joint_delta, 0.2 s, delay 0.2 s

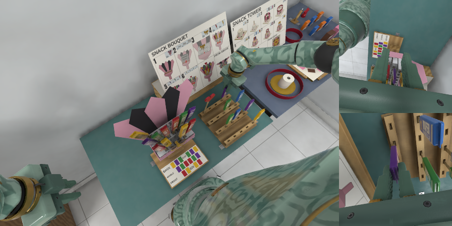R joints 61 48 -97 64 -108 62 90, 458 -385 126, 0 9 -100, -100 0 0, 11. L joints 101 76 -96 122 131 -100 -14, 358 312 437, 1 -18 -98, 100 -1 1, 22. Torso joints 496. Base. Camera 190 105 905, 38 -21 -90, -58 -82 -5

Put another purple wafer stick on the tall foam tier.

R556567491620462552548498 L500501500501500500500500 B500500500
